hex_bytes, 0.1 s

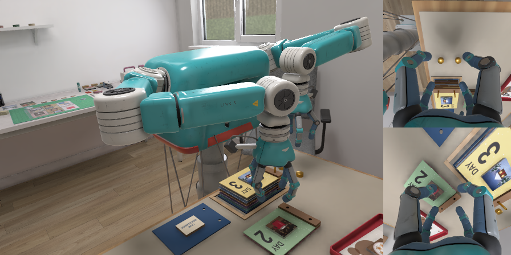R 149 363 532, 0 100 0, 79 0 61, 56, tips 0 -34 124, 35 0 123, 0 35 123, -35 0 123. L 268 335 749, 1 100 -1, 99 -1 -12, 79, tips 0 46 124, 46 0 123, 0 -47 123, -47 0 123. Base. Camera 1308, -3 36 93, 100 8 0

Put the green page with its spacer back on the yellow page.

7767C685180280680F8D88008008008008008008008008008008008008008008008008008005DD800800800800800800800800800800800800800800800
